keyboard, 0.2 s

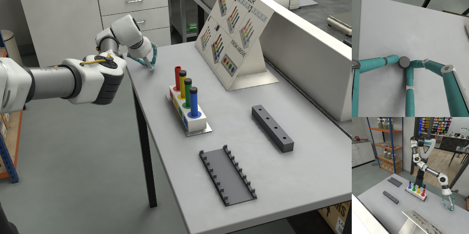R -135 663 1358, 17 74 65, 97 0 -26, 16, tips 0 -32 200, 5 2 201, -5 2 201. Base. Camera 679, -4 56 83, 100 6 0

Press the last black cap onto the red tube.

> d5 r23 s11 e2 x15 thumb 0 3 -1 index -4 -2 -2 middle 4 -2 -2
